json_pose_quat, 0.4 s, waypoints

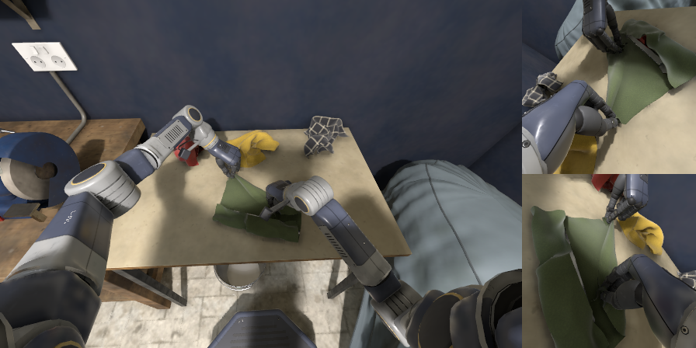R 456 -69 817, 0 -1 -100, 90 43 0, 0, tips 15 39 125, 21 55 126, 4 51 127, -13 47 122, -28 49 109. L 593 77 826, -1 -2 -100, 29 96 -2, 0, tips 15 -38 125, 17 -51 126, 6 -45 63, -10 -43 56, -22 -41 51. Base. Head -3 50. Camera 110 -4 1402, 64 -4 -77, -5 -100 0
{"right": {"position": [0.456, -0.069, 0.817], "rotation": [0.002, 0.533, 0.846, -0.003], "gripper": 0.000, "thumb": [0.015, 0.039, 0.125], "index": [0.021, 0.055, 0.126], "middle": [0.004, 0.051, 0.127], "ring": [-0.013, 0.047, 0.122], "little": [-0.028, 0.049, 0.109]}, "left": {"position": [0.593, 0.077, 0.826], "rotation": [0.001, -0.147, -0.989, 0.010], "gripper": 0.000, "thumb": [0.015, -0.038, 0.125], "index": [0.017, -0.051, 0.126], "middle": [0.006, -0.045, 0.063], "ring": [-0.010, -0.043, 0.056], "little": [-0.022, -0.041, 0.051]}, "base": [0.000, 0.000, 0.000], "head": [-0.054, 0.872]}

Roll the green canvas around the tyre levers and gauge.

{"right": {"position": [0.456, -0.070, 0.818], "rotation": [0.000, 0.533, 0.846, -0.005], "thumb": [0.017, 0.060, 0.117], "index": [0.020, 0.045, 0.122], "middle": [0.005, 0.041, 0.123]}, "left": {"position": [0.594, 0.077, 0.826], "thumb": [0.017, -0.062, 0.115], "index": [0.020, -0.030, 0.116], "little": [-0.021, -0.041, 0.051]}}
